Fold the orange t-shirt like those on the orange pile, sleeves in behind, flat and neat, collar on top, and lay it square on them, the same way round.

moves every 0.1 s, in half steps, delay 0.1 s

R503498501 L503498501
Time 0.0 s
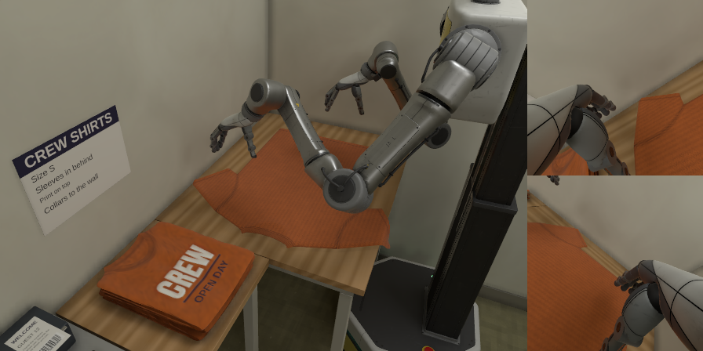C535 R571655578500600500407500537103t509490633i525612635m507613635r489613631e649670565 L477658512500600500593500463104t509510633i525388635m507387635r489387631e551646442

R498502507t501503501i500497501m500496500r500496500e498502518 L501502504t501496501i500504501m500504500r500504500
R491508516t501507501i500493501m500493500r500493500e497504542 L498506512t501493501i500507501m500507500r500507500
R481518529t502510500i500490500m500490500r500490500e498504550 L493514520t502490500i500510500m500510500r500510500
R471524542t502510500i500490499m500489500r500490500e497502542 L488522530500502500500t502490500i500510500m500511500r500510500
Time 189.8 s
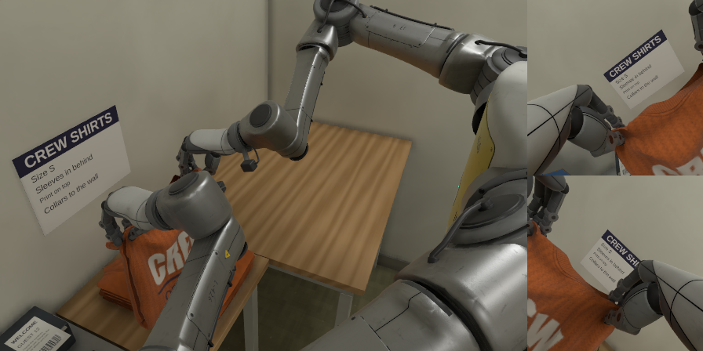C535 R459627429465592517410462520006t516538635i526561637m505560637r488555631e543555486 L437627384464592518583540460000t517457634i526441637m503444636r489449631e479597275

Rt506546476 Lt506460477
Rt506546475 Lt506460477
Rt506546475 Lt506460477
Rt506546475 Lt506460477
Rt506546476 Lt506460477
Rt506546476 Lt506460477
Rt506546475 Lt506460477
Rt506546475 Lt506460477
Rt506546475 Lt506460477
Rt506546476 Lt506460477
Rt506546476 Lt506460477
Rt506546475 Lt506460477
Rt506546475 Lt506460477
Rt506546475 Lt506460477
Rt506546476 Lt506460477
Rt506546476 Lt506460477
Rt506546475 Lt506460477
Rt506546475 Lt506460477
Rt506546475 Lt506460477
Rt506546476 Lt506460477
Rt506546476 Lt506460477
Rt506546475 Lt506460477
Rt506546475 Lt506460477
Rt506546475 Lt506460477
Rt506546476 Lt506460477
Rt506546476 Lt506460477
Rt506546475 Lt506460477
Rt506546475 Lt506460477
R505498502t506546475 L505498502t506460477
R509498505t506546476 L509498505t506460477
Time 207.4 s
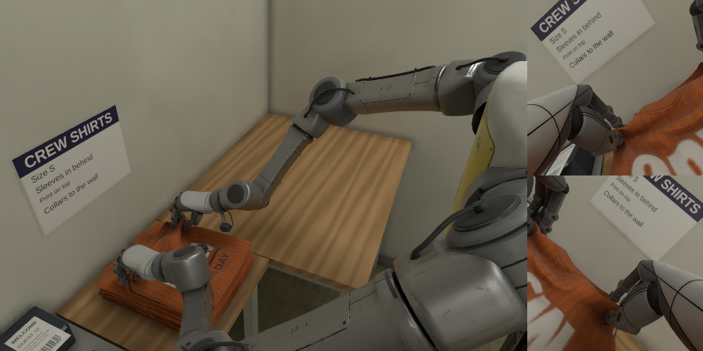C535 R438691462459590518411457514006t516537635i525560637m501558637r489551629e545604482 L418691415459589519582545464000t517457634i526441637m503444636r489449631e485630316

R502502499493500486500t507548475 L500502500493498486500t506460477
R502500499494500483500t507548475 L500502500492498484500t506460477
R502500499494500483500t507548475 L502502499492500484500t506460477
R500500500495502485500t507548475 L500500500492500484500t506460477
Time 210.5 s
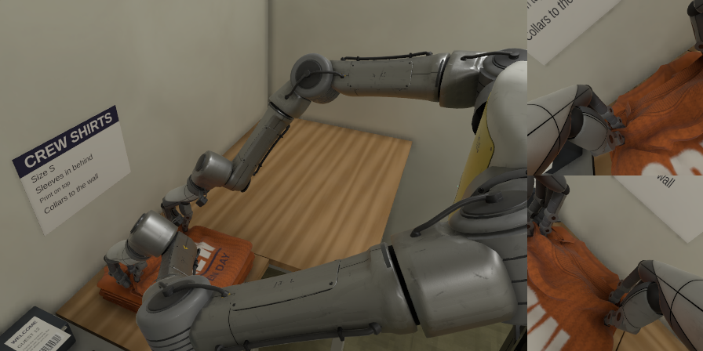C535 R438693461499600500402499518006t516536636i525559636m501557636r489550628e532586471 L418693415499600501592501460000t517457634i526441637m503444635r489449631e476614326

Rt507549474 Lt506459476
Rt507549474 Lt506459476
Rt507549474 Lt506459476
Rt507549474 Lt506459476
R504504500t507549474 Lt506459476
Rt507549474 Lt506459476
Rt507549474 Lt506459476
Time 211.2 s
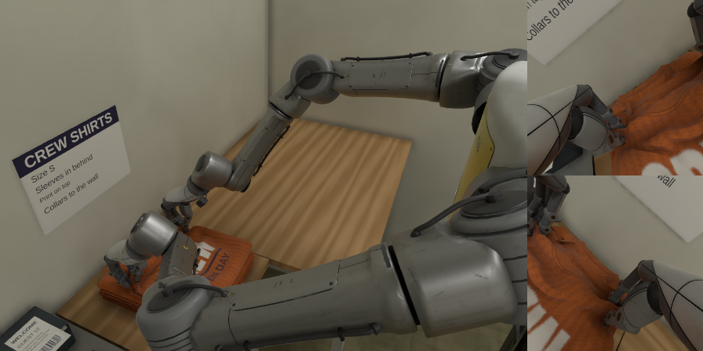C535 R438693461499600500402499518006t516536636i525559636m501557636r489550628e531587471 L418693415499600501592501460000t517457634i526441637m503444635r489449631e476614326

Rt507549474 Lt506459476
Rt507549474 Lt506459476
Rt507549474 Lt506459476
Rt507549474 Lt506459476
Rt507549474 Lt506459476
Rt507549474 Lt506459476
Rt507549474 Lt506459476
Rt507548475i495474487 Lt506459477i492530485r500499501
Rt504536484i497484493m504491495r500507502 L502502499t503472487i495519492m503506496r500493502
R504502500t499506497i500510500m504511500r500519504 L500502500t498502498i499494499m503486501r500475503
Rt497480498i500525500m503525500r499538504 Lt495527501i499473499m502471501r500467501
Rt496473499i500529499m502525499r500531501 Lt494534500i499474499m502474500r500474499
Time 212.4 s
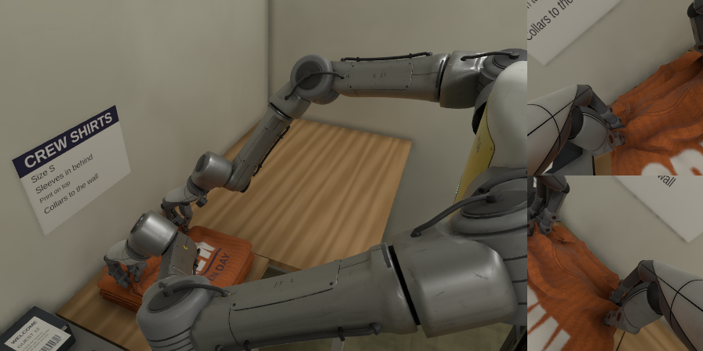C535 R438693461499600500402499518011t516538635i524565636m505565636r488563631e531587471 L418693415499600501592501460006t517459633i526437637m505436636r489433634e476615326

Rt495471498i500526497m502520498r500518499 L502498499t495532499i498473497m501479498r500488498
Rt498486499i500511499m501511499r501507499 L502496499500500500500t497520497i498485497m501490499r500492499
Rt499493499i500501500 Lt498511497i500496499m500495500
R504498500i500498501m500500501r500501500 Lt499505499m500500501
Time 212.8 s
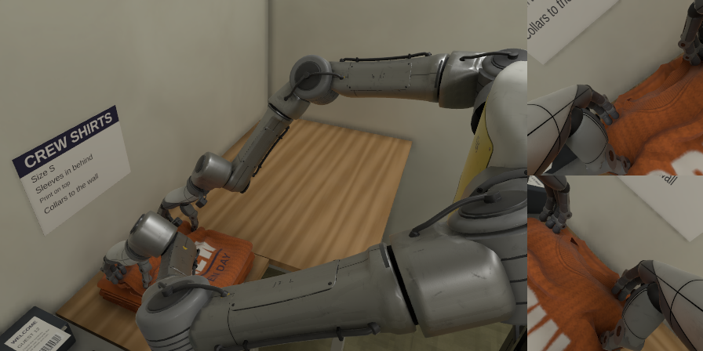C535 R438694461500600500402500518065t512510633i525592635m506589635r489589632e531587471 L418693415500600501592501460070t511494633i524407634m507410635r489412632e476614326

R503500501t500507500i500495500m500497500r500496500 L501498502t501485501i500509501m500504500r500503499
R498502501t501516500i500492500m500495499r500494500 L496500502t502467499i499516500m500509499r500505500
R496502502t501519499i500490499m500494499r500494500 L495500503t504455492i499523497m500512497r500504500
R496500502t500511500m500494500r500494500 L496500502t502467492i499519497m500512498r500504500
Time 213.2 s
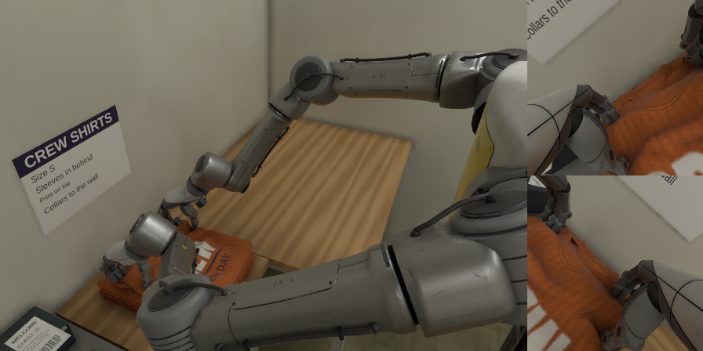C535 R437694462500600500402500518050t513519633i525585635m506586635r489585632e531587470 L417693415499600501592501460040t515475633i524419635m507416635r489414631e476615327

R496500500t500504500i500496500m500494500r500493500 L497500504t500486496i500512497m500511498r500507500
R496500500t499500500i500498500m500495500r500493500 L496500502t498502502i500505500m500508500r500509500
R496502502t499499500i500498500r500494500 L496500502t497507503i500502501m500505501r500511500
R498502501t499499500m500498500r500496500 L495500503t498507503i500500501r500511500
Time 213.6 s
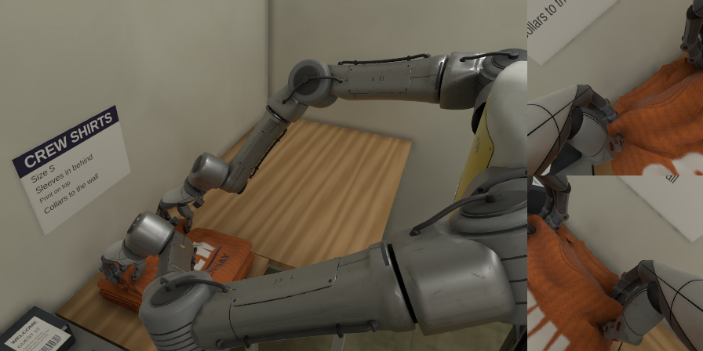C535 R436694462500600500402500518037t514525633i524579635m506579635r489578632e530588468 L416694416500600501592501460013t518458629i524431633m507428633r489421632e476615328

R498502501r500497500 L495500503t498506502m500502501r500509500
R496502502t499499501i500500501 L496500502t499504502r500506500
R496504502m500499501 L496502502t499503501
R498502501r500499500 L496500502t499503501i501499501r500502500
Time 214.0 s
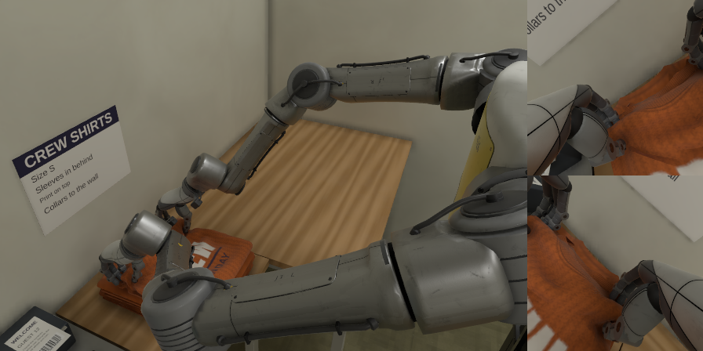C535 R434695462500600500402500518038t514523634i524578635m506577635r489573632e529590465 L414694417500600501592501460020t516467633i524431634m507431635r489434632e477615330

R498502501t500502500i500499500m500498501r500498500 L495500503m500501500
R496500502 L495502503
R496502502m500499500r500498500 L495502503r500501500
R498502501 L495500503i500501500
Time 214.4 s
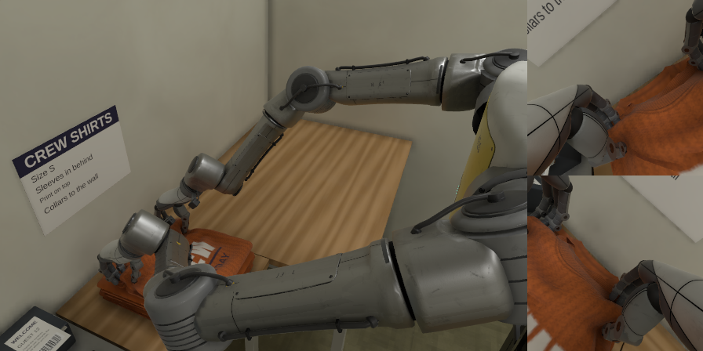C535 R433695463500600500402500518037t514522634i524576635m506574635r489571632e528590463 L413695417500600501592501460023t515470634i525430635m507431635r489435632e477615332

R498502501r500499500 L496500502
R496502502 L496500502
R496502502 L495500503t500499500
R499502503 L495500503
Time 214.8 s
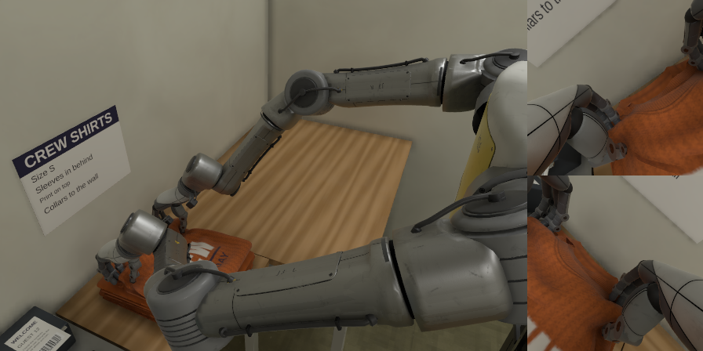C535 R431696463500600500402500518037t514521635i524576635m506574635r489570632e527591461 L412695418500600501592501460023t515471634i525431635m507432635r489436632e477615333

R498502501 L495502503
R498502501 L495500503r500501500
L496500502
R503502501
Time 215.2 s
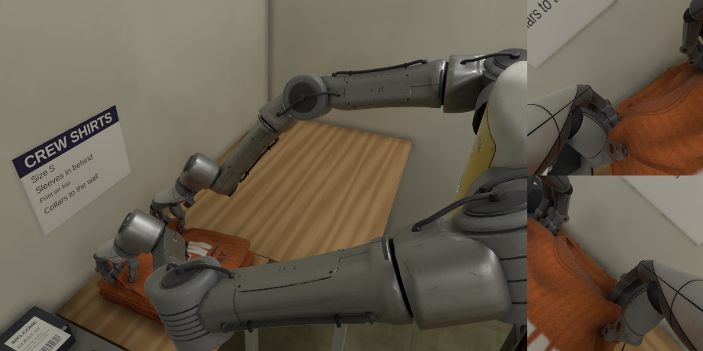C535 R430696463500600500402500518038t514521635i524576635m506574635r489570632e526592457 L410695419500600501592501460025t515472634i525431635m507432635r489436632e478615335

R504502500 L500502500
hold
hold
hold
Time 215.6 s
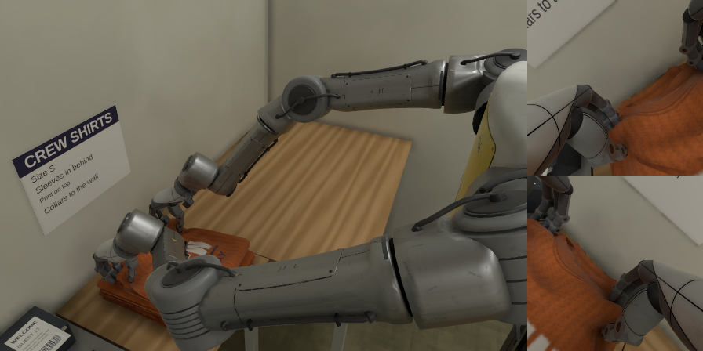C535 R429696464500600500402500518038t514521635i524576635m506574635r489570632e526592457 L410695419500600501592501460025t515473634i525431635m507432635r489437632e478615336

hold
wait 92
L502500499
R509500500 L502498499
L502496499
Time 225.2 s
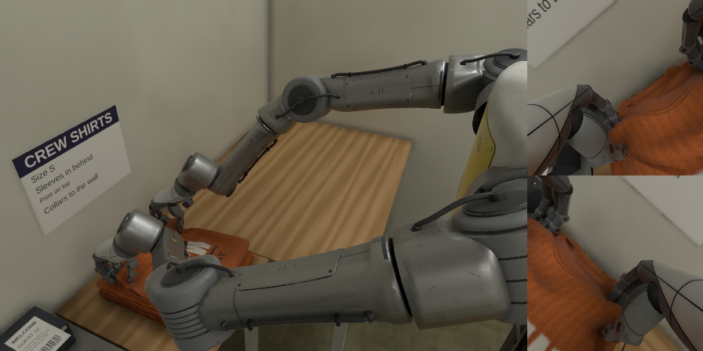C535 R429696464500600500402500518038t514521635i524576635m506574635r489570632e526592457 L410695419500600501592501460025t515473634i525431635m507432635r489437632e478615336

R507498501e504510503
Ri500499500 L502496499
R508498498
R508496498m500499500 L504494498
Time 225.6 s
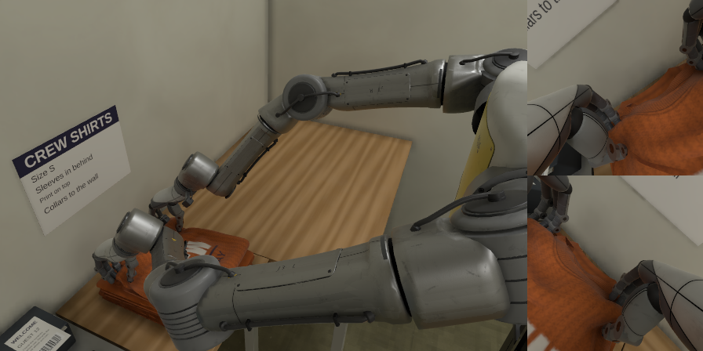C535 R429695464500600500402500518037t514521635i524576635m506574635r489570632e526592458 L410694419500600501592501460025t515472634i525431635m507432635r489437632e477614335

R508496498r500499500e504508505
R508494498t500503499 L502496499
L503494501
R508494498t500503500
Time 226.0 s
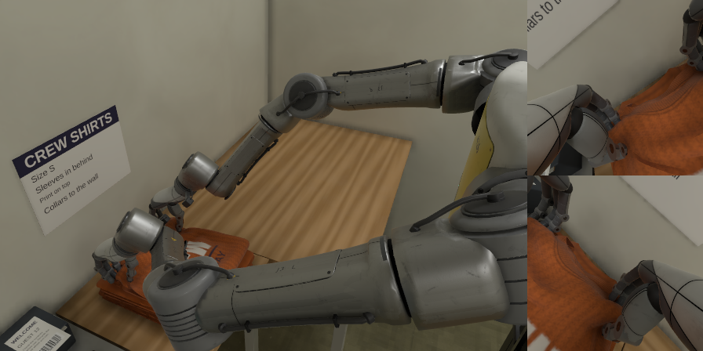C535 R429695464500600500402500518035t514523634i524576635m506573635r489569632e527592460 L410694419500600501592501460024t515472634i525431635m507432635r489437632e477614335

R508494498e503508501 L502494499
Re503510501
R508496498 L504494498
R508494498i500499500m500499500r500499500
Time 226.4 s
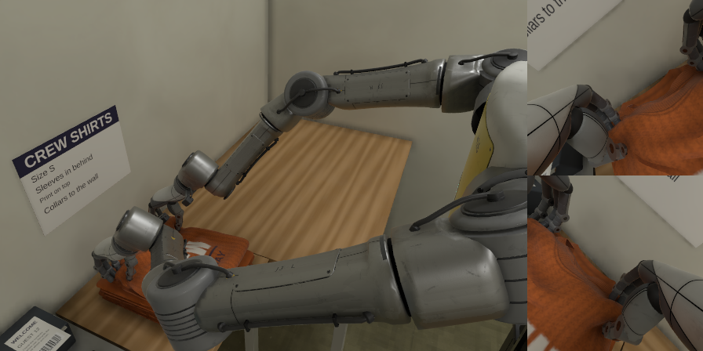C535 R429694464500600500402500518034t514524634i524575635m506573635r489569632e528592461 L409693419499600501592501460024t515472634i525431635m507432635r489437632e477614335

Rt500502499e503508501 L502494499
R508494498
L504494500
hold
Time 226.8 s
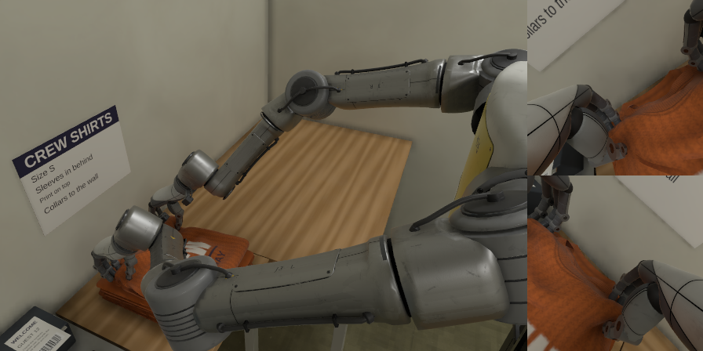C535 R429694464500600500402500518032t514525634i524575635m506572635r489568632e528592463 L409693419499600501592501460024t515471634i525431635m507432635r489437632e477614334

R508496498
hold
hold
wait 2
R510496497
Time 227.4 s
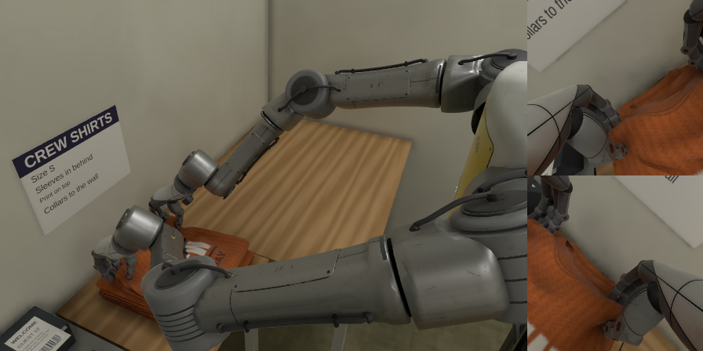C535 R429693464500600500402500518032t514525634i524575635m506572635r489568632e528592463 L410692419499600501592501460023t515471634i525431635m507432635r489437632e477613334

R512496497
hold
hold
hold
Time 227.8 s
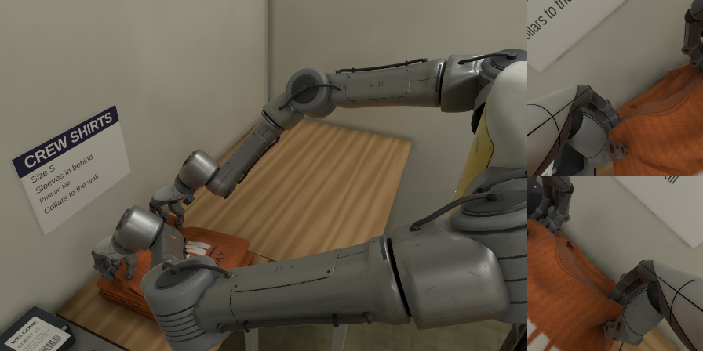C535 R430693464500600500402500518032t514525634i524575635m506572635r489568632e529592464 L410692419499600501592501460023t515471634i525431635m507432635r489437632e477613334

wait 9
R506498499e503514496 L500498500
R504498500t500498500i501503500m500503500r500504500e505516496 Lt500502500i500496501m500497501r500495500
R504498500t499492501i501510501m500511501r500513501e501514493 L500498500t498510500i500487501m500487501r500488501
R504496498t498487500i500515500m500517500r500515500e497512490 L498496501t497516500i500480500m500482501r500476500
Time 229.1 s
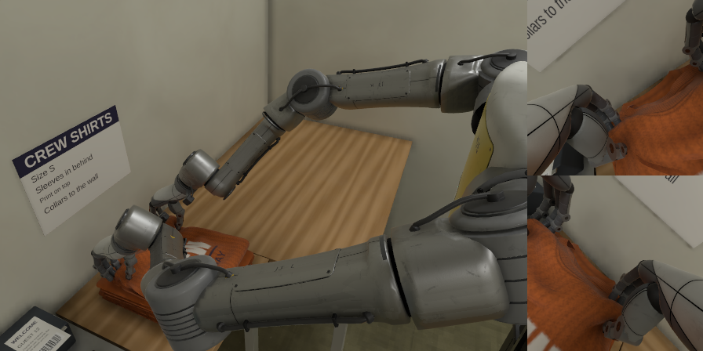C535 R430693464500600500402500518033t514525634i525575635m506573635r489569632e529593464 L409692419500600501592501460024t515471634i525430635m507431635r489436632e477613334

R504498498t498488500i500513500m500515500r500517499e499514489 Lt498515500i500483500m500482500r500481500
R502496499r500512499e499514489 L500498500r500487499
Re500512491 L500498500r500493499
R504496498
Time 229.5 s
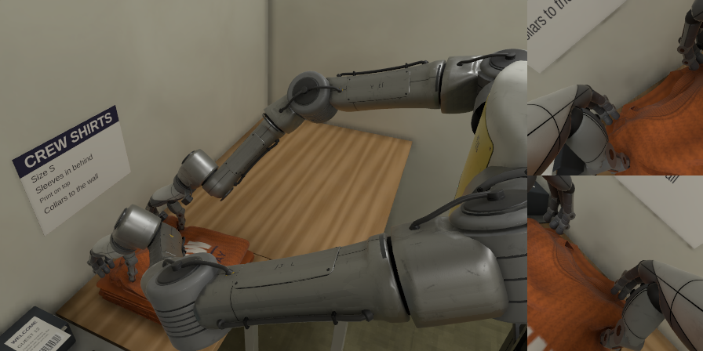C535 R429693464500600500402500518063t512511634i525591636m506591635r489590631e530595464 L408693419500600501592501460062t512488634i525410636m507410636r489412632e477613336

R502496499 L500496500
Re500518491 L500498500
R504496498 L498498501
R504498500
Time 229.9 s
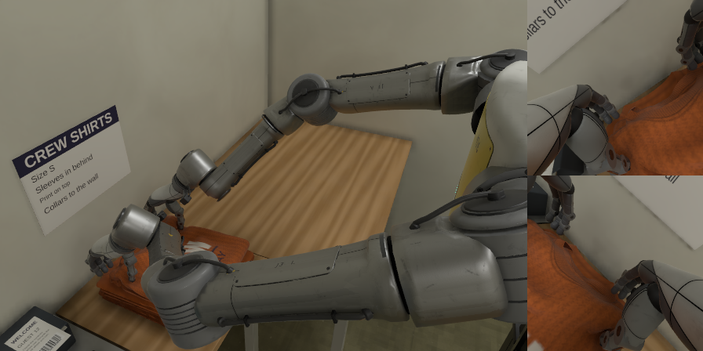C535 R428693464500600500402500518064t512510634i525591636m506591635r489591631e530597463 L408692419500600501592501460064t512489634i525409636m507409636r489408631e477613337

hold
hold
hold
hold
hold
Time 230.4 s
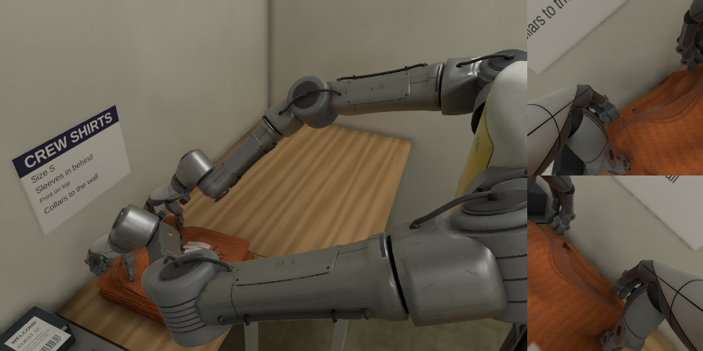C535 R427693464500600500402500518064t512510634i525591636m506591635r489591631e530597463 L407692420499600501592501460064t512489634i525409636m507409636r489408631e477613337

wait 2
R508488498 L504490498
R508478498 L504484498
R508466498 L504474498
R508460498 L504466498
R508458498498502501500 L504462498
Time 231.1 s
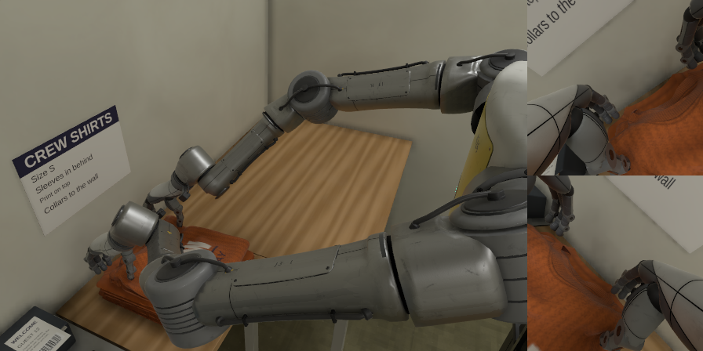C535 R427689464500600500402500518064t512510634i525591636m506591635r489591631e530592466 L407689420499600501592501460064t512489634i525409636m507409636r489408631e476611335

R509460500499506503500 L504466498
R509464500499508503500 L504468498501500502500
R508466503501508502500 L505468497
R509468505501508502500 L507468496501500502500
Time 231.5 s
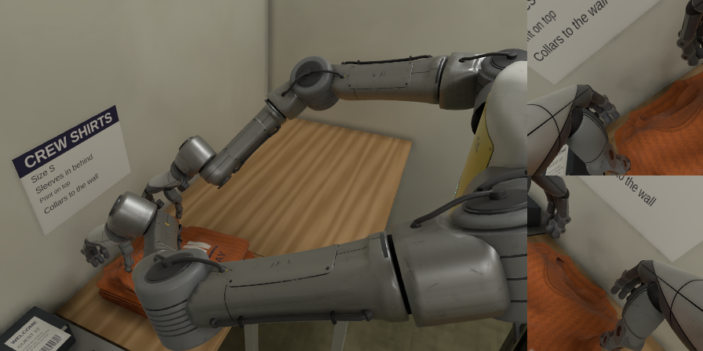C535 R428681464498600500403498523064t512510634i525591636m506591635r489591631e532587471 L408682419499600501592502460064t512489634i525409636m507409636r489408631e474608332

R511470504501508502500 L507468492502498504500e491484491
R512474505501508502500 L509470491
R510476506500506504500 L511472490501500502500
R509482505499506503500 L508478494
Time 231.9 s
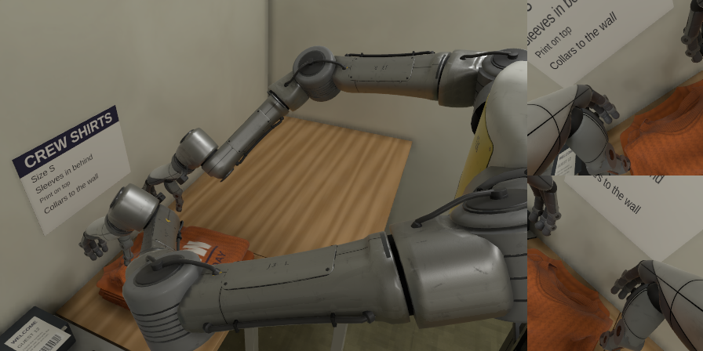C535 R429675466496600501404496528064t512510634i525591636m506591635r489591631e534583475 L409676418497600502592504461064t512489634i525409636m507409636r489408631e472605327

R509490505 L507486496499500503500
R505494502500502500500 L504492498
L504496498500500500500
hold
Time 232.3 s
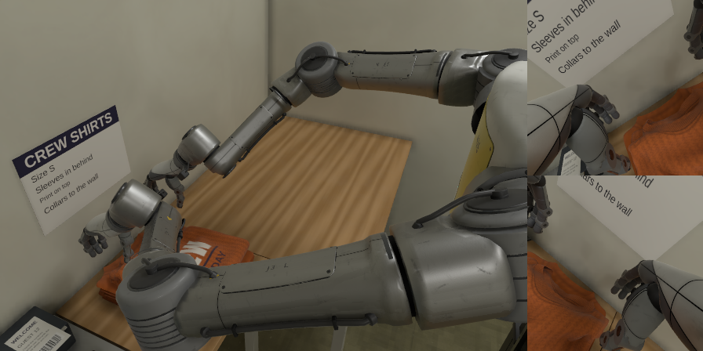C535 R430673467495600501405495531064t512510634i525591636m506591635r489592631e534582476 L409674417495600502592505461064t512489634i525409636m507409636r489408631e472604326

hold
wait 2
R502498499
hold
R502498499
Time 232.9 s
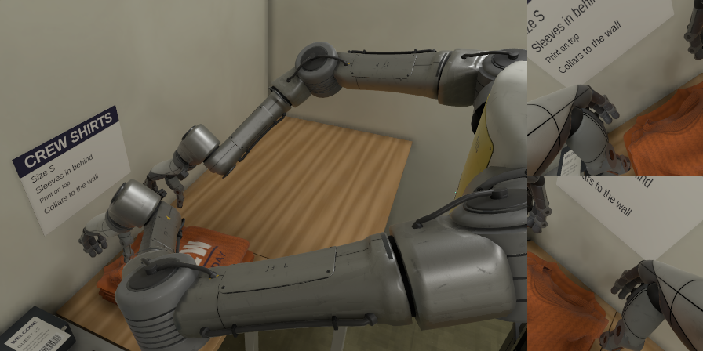C535 R429674467495600501405495531064t512510634i525591636m506591635r489592631e534582476 L409673417496600502592505461064t512489634i525409636m507409636r489408631e472604326

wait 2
L504498500
R504500498 L504500500499500498500
R504502498499502498500 L505502502
R505504497498502496500 L504502505498500496500
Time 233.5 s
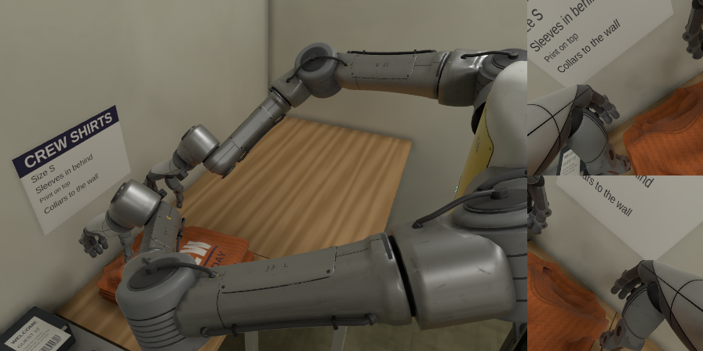C535 R429674466496600501405496531064t512510634i525591636m506591635r489592631e534583476 L410674418496600502592504461064t512489634i525409636m507409636r489408631e472604326

R505504497499502494500 L506504504497500495500
R505508496499502494500 L506506504497500495500
R505510496499504494500 L507510501497500495500
R505510497497504495500 L508512503497500495500
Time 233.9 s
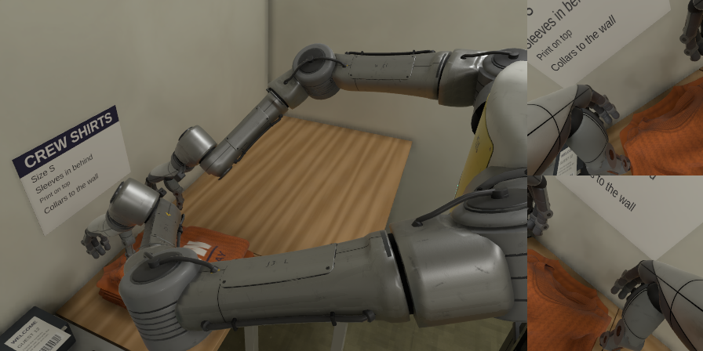C535 R430676466500600500406501533064t512510634i525591636m506591635r489592631e532583473 L411676418501600500592499461064t512489634i525409636m507409636r489408631e472604329

R505510497498504496500 L508512503497500495500
R505512497500502496500 L505512502497500495500
R505514497499502494500 L505512502497500495500
R507516496497504495500 L507514501
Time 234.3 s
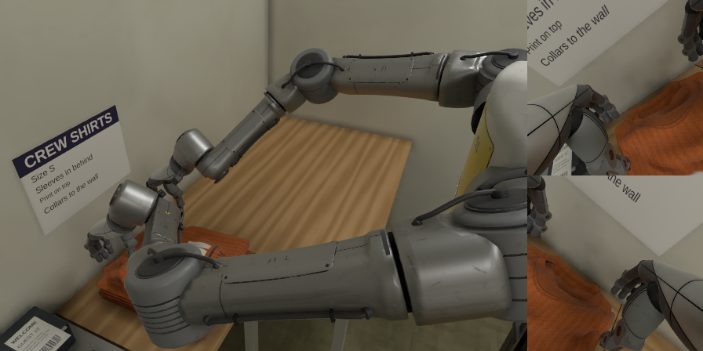C535 R430679466504600498406505535064t512510634i525591636m506591635r489592631e531585470 L412679419505600498592495460064t512489634i525409636m507409636r489408631e473605332

R507516496498504496500 L506516499498500496500
R506516499500502496500 L505518497498500496500
R506518499 L505518497
R507522496 L507522496
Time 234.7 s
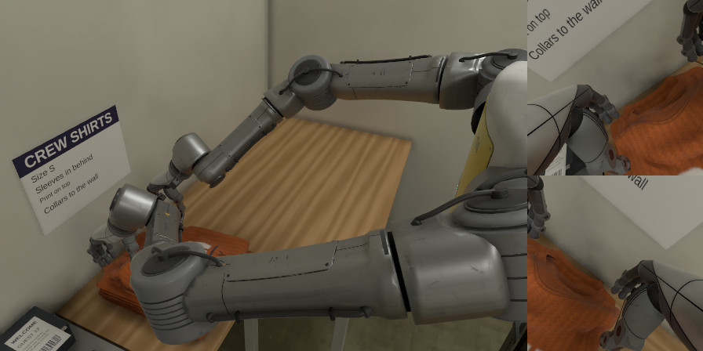C535 R431683465508600497407508536064t512510634i525591636m506591635r489592631e530588467 L412683419507600497592492461064t512489634i525409636m507409636r489408631e474607334

R508524498 L508524498
R510524497e495524480 L508524498
R510522497 L508524498
R512520497 L509522496
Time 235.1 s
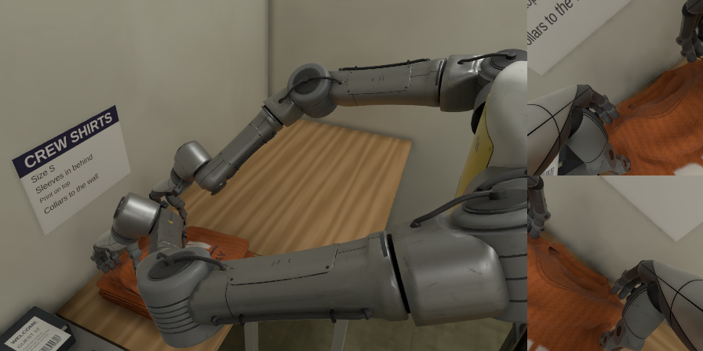C535 R431689465507600497407508536064t512510634i525591636m506591635r489592631e530592465 L413689419507600497592492460064t512489634i525409636m507409636r489408631e475610335

R513518496 L509518496
R513514496 L510512497
R512508497 L510510497
R510504497 L509506496
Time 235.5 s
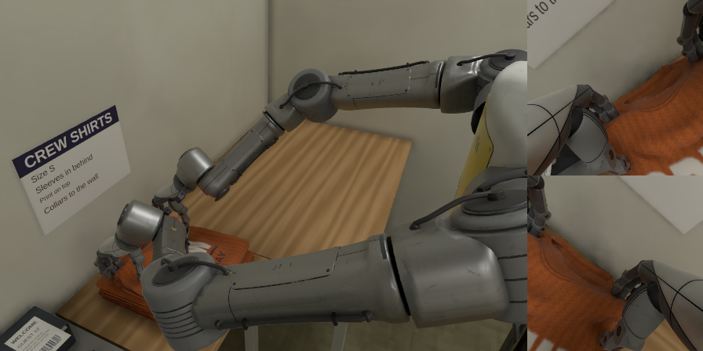C535 R433692464507600498407508536064t512510634i525591636m506591635r489592631e530594465 L414692418507600497592492461064t512489634i525409636m507409636r489408631e476612334

L505502497e501498511
hold
R504498498
hold
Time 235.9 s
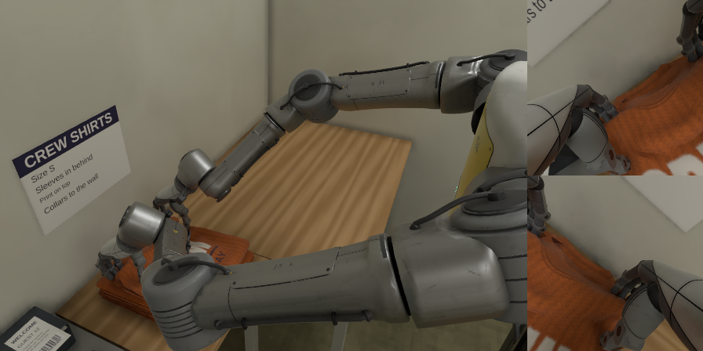C535 R433693464507600497407508536064t512510634i525591636m506591635r489592631e530595465 L415693418507600497592492460064t512489634i525409636m507409636r489408631e476612334

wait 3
R506500499 L504500498
R506502499
R506502499
R506502499 L504500500
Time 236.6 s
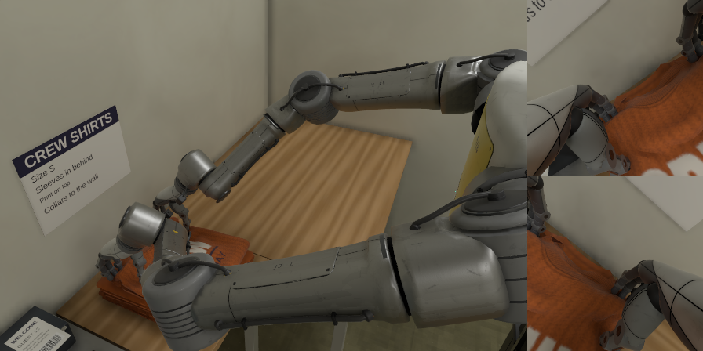C535 R433694464507600497407508536064t512510634i525591636m506591635r489592631e530595465 L415693418507600497592492461064t512489634i525409636m507409636r489408631e476612334

R506504499
L504500498
hold
L502500499
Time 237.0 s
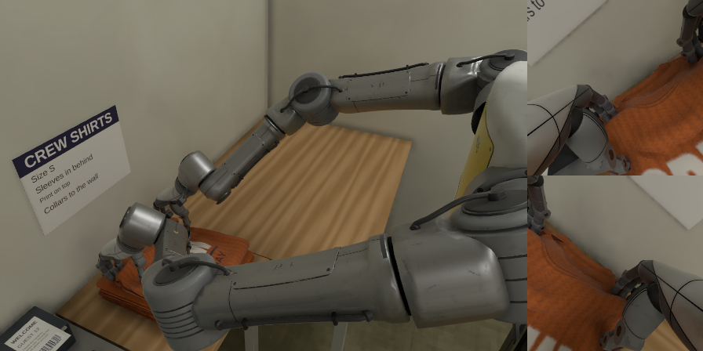C535 R433695464507600497407508536064t512510634i525591636m506591635r489592631e530596465 L415694418507600497592492461064t512489634i525409636m507409636r489408631e476612334

R505500497
R505502497 L504500500
Lm500499499
L504500498
